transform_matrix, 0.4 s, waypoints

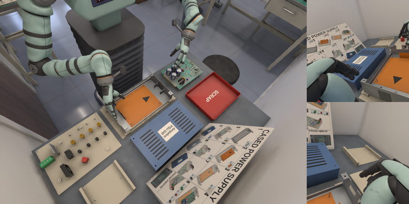R 404 -223 105, 42 26 -87, 56 -83 2, 61, tips 12 -10 103, 13 89 104, 5 37 63. L 381 124 153, -12 -49 -86, -83 53 -19, 80, tips 13 7 104, 18 -84 106, 3 -86 105. Base. Camera 699 -352 731, -31 37 -88, 65 75 8
right matrix: 0.712 0.563 0.419 0.404 0.498 -0.826 0.263 -0.223 0.494 0.022 -0.869 0.105; gripper: 0.061; thumb: 0.012 -0.010 0.103; index: 0.013 0.089 0.104; middle: 0.005 0.037 0.063
left matrix: -0.547 -0.829 -0.116 0.381 -0.692 0.526 -0.495 0.124 0.471 -0.191 -0.861 0.153; gripper: 0.080; thumb: 0.013 0.007 0.104; index: 0.018 -0.084 0.106; middle: 0.003 -0.086 0.105
base: 0.000 0.000 0.000

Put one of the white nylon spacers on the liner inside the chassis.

right matrix: 0.241 0.955 0.173 0.448 0.899 -0.287 0.331 -0.290 0.366 0.076 -0.928 0.104; gripper: 0.030; thumb: 0.013 0.011 0.091; index: 0.013 0.066 0.091
left matrix: -0.547 -0.829 -0.116 0.381 -0.692 0.526 -0.494 0.122 0.470 -0.190 -0.862 0.153; thumb: 0.013 0.007 0.105; index: 0.018 -0.086 0.106
